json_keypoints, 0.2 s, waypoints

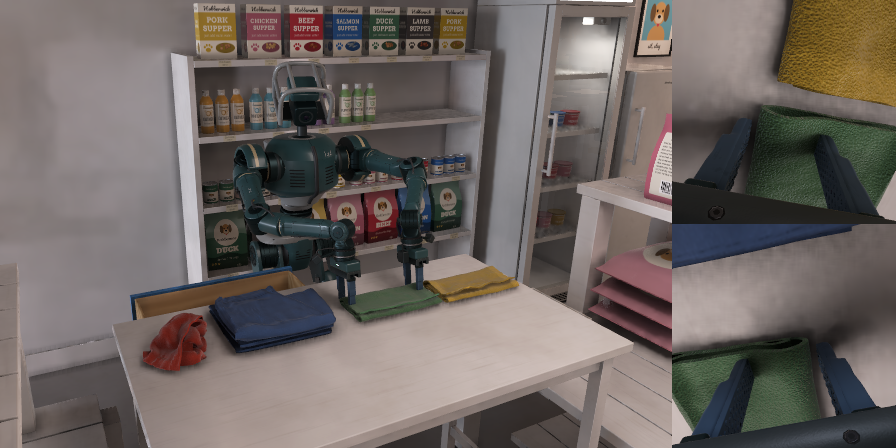R 623 -120 927, 15 0 -99, -99 0 -15, 54. L 624 121 926, 15 1 -99, 99 0 15, 54. Base. Camera 2060 -897 1723, -84 43 -33, 45 89 1
{"right": {"points": [605.0, -120.1, 1045.1, 659.5, -119.7, 932.1, 586.6, -119.9, 920.9]}, "left": {"points": [606.2, 119.3, 1044.3, 661.2, 120.7, 931.3, 587.6, 121.0, 920.1]}, "base": [0.0, 0.0, 0.000]}

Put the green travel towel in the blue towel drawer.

{"right": {"points": [606.0, -120.9, 1039.1, 660.7, -120.5, 926.1, 587.7, -120.7, 914.9]}, "left": {"points": [606.2, 119.2, 1037.3, 661.2, 120.7, 924.4, 587.7, 121.0, 913.1]}, "base": [-0.4, -0.4, 0.000]}
